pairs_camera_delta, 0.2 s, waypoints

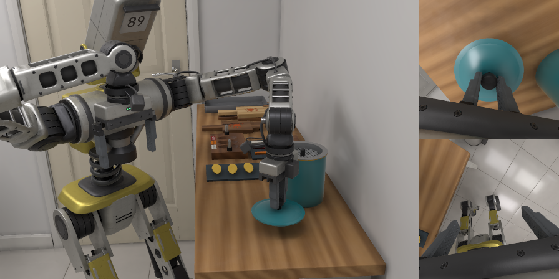R -175 30 911, 3 93 36, -72 27 -64, 110. L 169 151 1042, 3 93 36, 61 -31 73, 27. Base. Camera 603, -3 -93 -36

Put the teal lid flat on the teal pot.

R: position x=+0 y=+0 z=+0 | L: position x=-2 y=-47 z=-19 rotation rx=+0.0 ry=-0.3 rz=-0.1 grip=-10 | base forward=+0 left=+0 turn_left=+0.0
